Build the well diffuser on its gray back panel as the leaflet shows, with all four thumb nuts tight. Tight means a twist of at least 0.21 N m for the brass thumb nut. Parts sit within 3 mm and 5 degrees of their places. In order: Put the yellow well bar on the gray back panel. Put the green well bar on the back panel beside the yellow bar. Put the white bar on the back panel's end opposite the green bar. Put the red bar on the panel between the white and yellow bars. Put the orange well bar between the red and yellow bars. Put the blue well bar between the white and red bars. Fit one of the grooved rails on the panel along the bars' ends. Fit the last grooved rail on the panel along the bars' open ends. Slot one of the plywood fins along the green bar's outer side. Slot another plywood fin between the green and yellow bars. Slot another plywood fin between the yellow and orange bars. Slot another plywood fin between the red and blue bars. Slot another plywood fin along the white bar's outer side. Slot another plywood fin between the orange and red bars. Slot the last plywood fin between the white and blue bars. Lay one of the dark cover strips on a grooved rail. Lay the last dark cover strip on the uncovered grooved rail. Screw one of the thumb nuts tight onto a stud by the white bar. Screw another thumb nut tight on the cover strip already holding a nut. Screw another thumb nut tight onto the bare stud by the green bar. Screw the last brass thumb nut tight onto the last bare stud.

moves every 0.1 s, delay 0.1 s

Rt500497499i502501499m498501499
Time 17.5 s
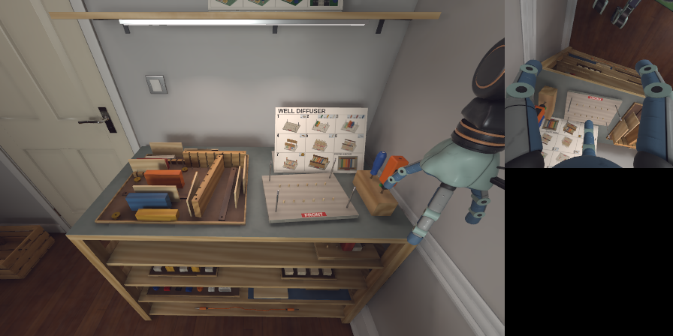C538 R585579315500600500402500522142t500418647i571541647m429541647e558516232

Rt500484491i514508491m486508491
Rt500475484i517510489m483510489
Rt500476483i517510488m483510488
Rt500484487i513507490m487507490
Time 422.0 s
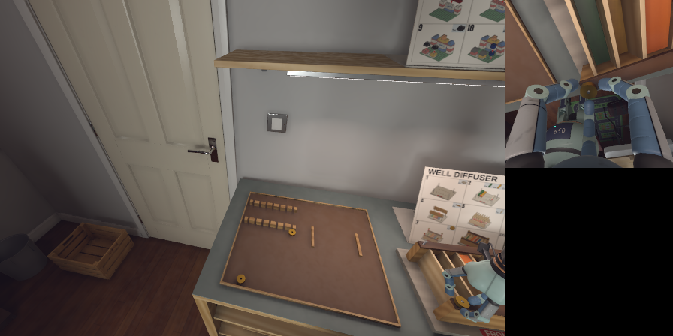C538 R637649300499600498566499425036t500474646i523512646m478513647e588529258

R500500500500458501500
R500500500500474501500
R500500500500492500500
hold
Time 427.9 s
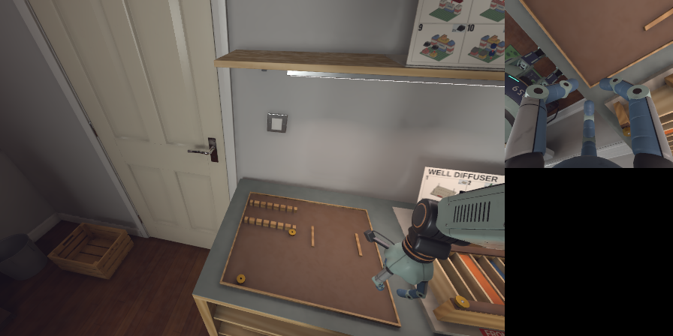C538 R589645309500600498593501537038t500473646i524513646m476514647e566521253

R471505506500465501500
R472504506500465501500
R472504506500464501500
R471505505500464501500
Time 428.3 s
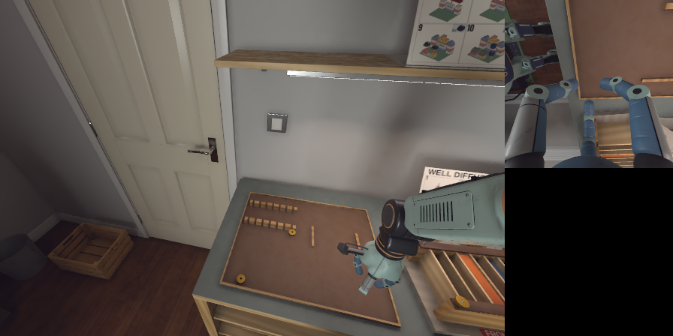C538 R575647312501600498554502584038t500473646i524513646m476514647e562521255

R471505505500465501500
R471504506500465501500
R471504506500465501500
R472504506500465501500
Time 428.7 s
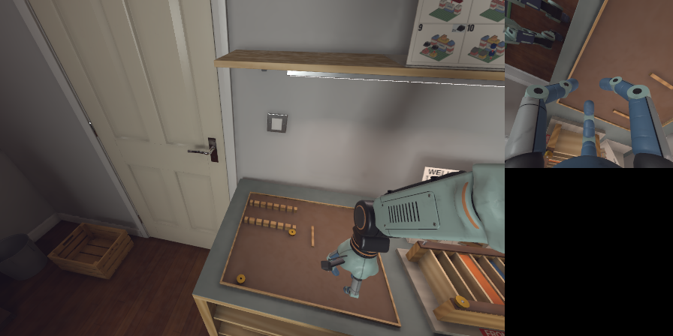C538 R563649314501600498510502599038t500473646i524513646m476514647e558522258

R472505505500464501500
R471505505500464501500
R471504506500465501500
R471504506501465501500
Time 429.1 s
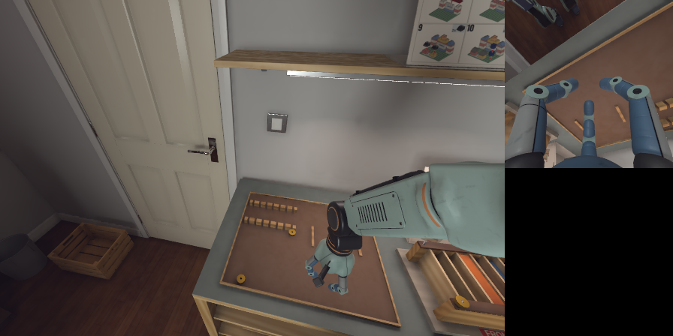C538 R551651317501600498456502590038t500473646i524513646m476514647e554523261

R472505505500465501500
R472505505500465501500
R472504506500465501500
R471504505500464501500
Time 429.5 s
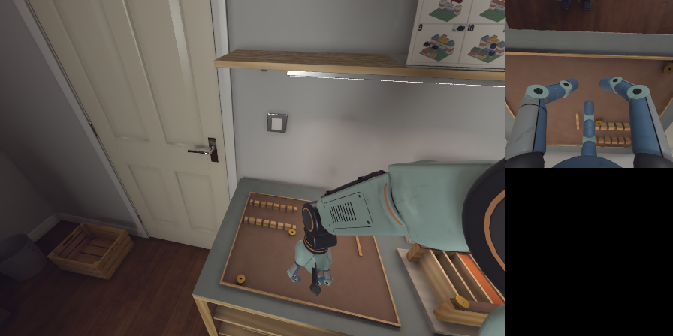C538 R538653319501600499416501554038t500473646i524513646m476514647e549525264

R471504505500465501500
R472505505500465501500
R471505506500464501500
R471504506501465501500
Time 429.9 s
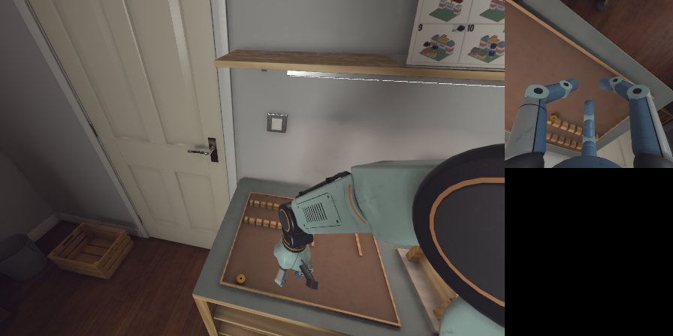C538 R524656322501600499400501495038t500473646i524513646m476514647e544528268

R472504506501465501500
R471505505500464501500
R471506505500465501500
R471506506500465501500
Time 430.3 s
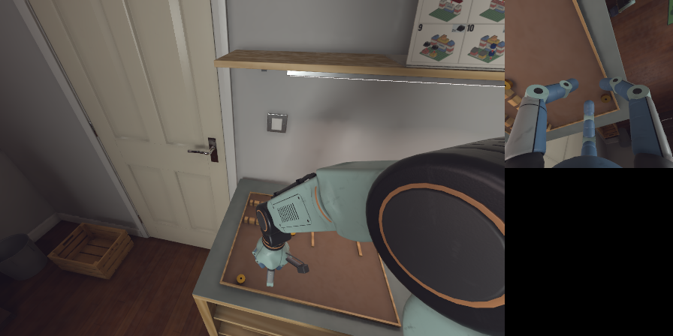C538 R512657324500600499414500450038t500473646i524513646m476514647e537531271

R472506506500464501500
R473507505501466501500
R474507505501468501500
R477507504500472501500
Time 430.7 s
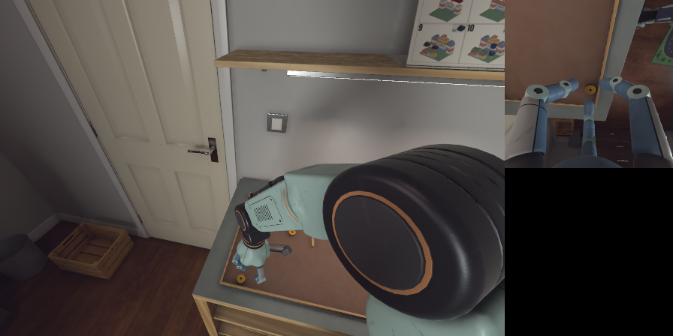C538 R500660326499600500451499413038t500473646i524513646m476514647e531536275

R482508503500477501500
R487508503501484501500
R492508502501491500500
R496506501500495500500
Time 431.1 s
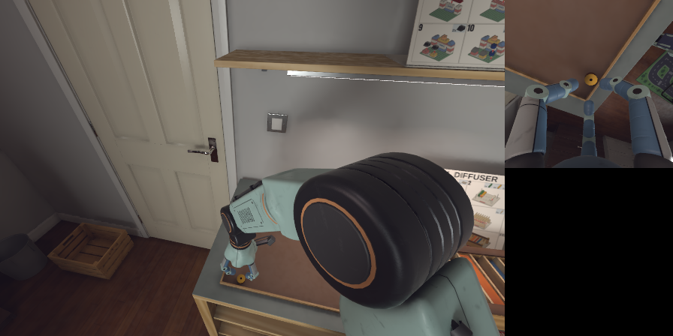C538 R492664328499600500481499402038t500473646i524513646m476514647e527539277

hold
hold
hold
hold
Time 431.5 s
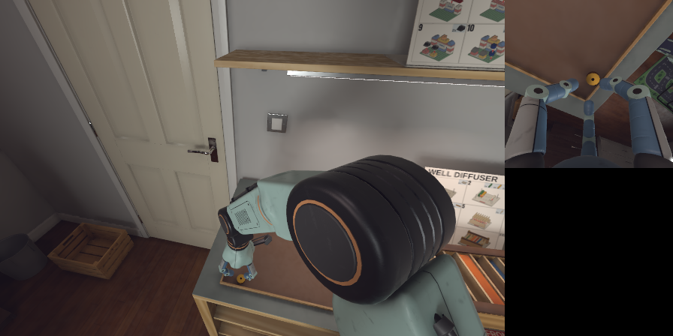C538 R492665328499600499483499401038t500473646i524513646m476514647e526540278

hold
R501507500
R502515500
R502519499500500499500
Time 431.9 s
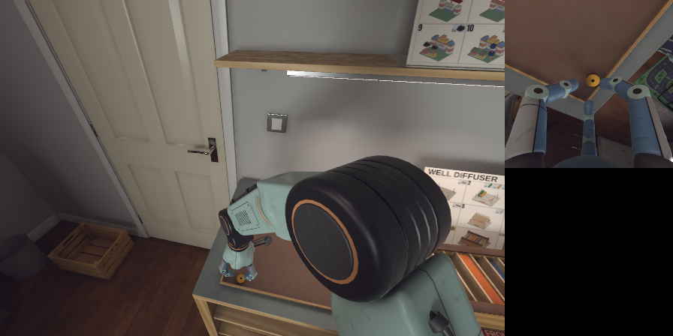C538 R493668328499600499483499402038t500473646i524513646m476514647e526541279

R502519499501500499500
R501516500
R501512500
R500508500
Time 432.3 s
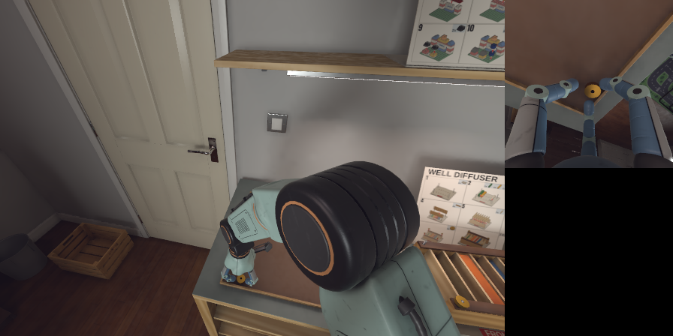C538 R493675327500600500483500402038t500473646i524513646m476514647e524545282

R500506500
hold
hold
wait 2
Rt500504500i496498500m505497500
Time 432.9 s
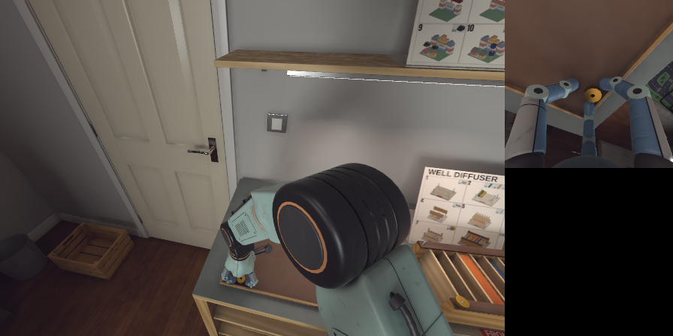C538 R493677327500600500483500402038t500473646i524513646m476514647e524546283

hold
Rt500504500i496498500
Rt500504500i496498500m505497500
Rt500504500i496498500m502498500
